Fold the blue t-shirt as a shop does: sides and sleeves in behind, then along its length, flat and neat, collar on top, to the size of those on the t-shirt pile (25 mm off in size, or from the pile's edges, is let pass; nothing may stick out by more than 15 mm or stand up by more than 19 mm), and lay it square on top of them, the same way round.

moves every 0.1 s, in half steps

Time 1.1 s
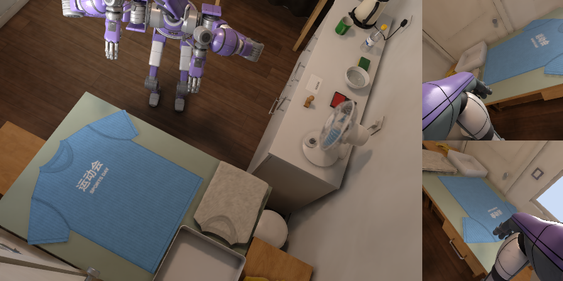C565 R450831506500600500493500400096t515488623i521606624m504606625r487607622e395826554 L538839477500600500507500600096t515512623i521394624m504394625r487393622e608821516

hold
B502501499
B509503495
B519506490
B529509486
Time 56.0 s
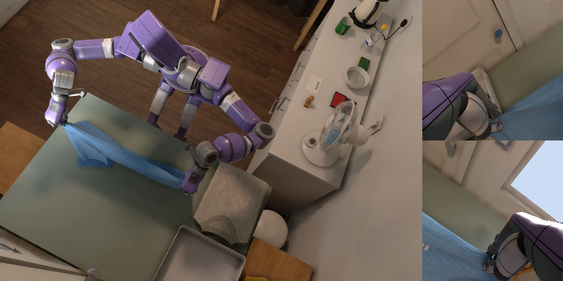C565 R403843411500600501458501409000t516530623i521546624m503545624r487547622e394833495 L536844348500600501542499591001t515470624i521454624m503454625r487453622e612818401

R501450502e499490471 L501450502
R499450502502500501500 L501450502502500499500
R499450502e498476477 L502450501
R499448502502500499500e497462487 L501448502502500499500
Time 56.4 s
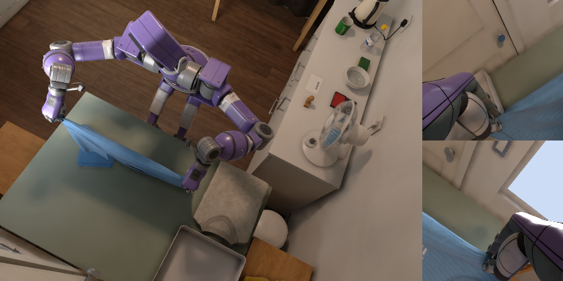C565 R403833411500600502458502409000t516530623i521546624m503545624r487547622e394830490 L537833348501600502542498591001t515470624i521454624m503454625r487453622e609815399

R501448504e499458489 L501448502
R501448504e499458489 L501448502
R501452502502500499500e499460489 L501452502502500499500
R499450502e500458492 L501450502
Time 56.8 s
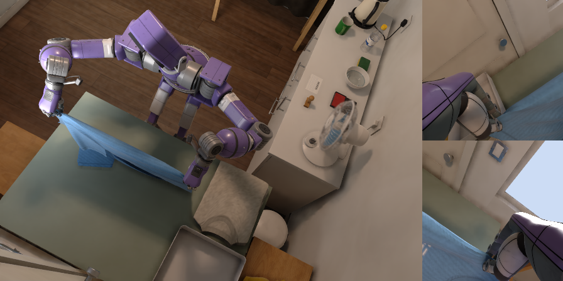C565 R403822412502600503458504409000t516530623i521546624m503545624r487547622e393822488 L537823349502600504542496591001t515470624i521454624m503454625r487453622e606811397

R499446502502500501500e501460488 L501446502
R499450504e502460492 L501450502502500499500
R499454504e503464490 L501454502
R499468502501500498500e501472496 L500466500
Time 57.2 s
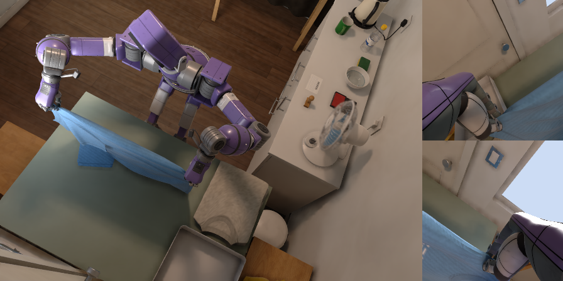C565 R403812412501600504458504409000t516530623i521546624m503545624r487547622e394813486 L537813349502600505542495591001t515470624i521454624m503454625r487453622e603806395

R500492500
R500496500500500500500
hold
hold
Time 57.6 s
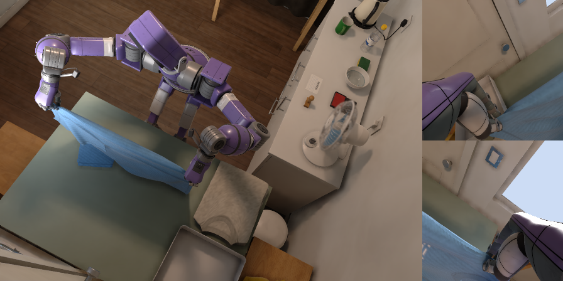C565 R403812412502600505458505409000t516530623i521546624m503545624r487547622e394812486 L537812349502600505542495591001t515470624i521454624m503454625r487453622e602806395

hold
hold
hold
hold
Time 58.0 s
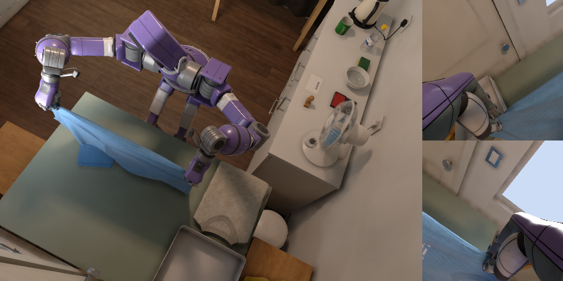C565 R403812412502600505458505409000t516530623i521546624m503545624r487547622e394812486 L537812349502600505542495591001t515470624i521454624m503454625r487453622e602806395

hold
hold
R500500500
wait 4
R501492502498500501500 L501490502498500501500
R503482505495500503500e500490508 L503482505495500503500
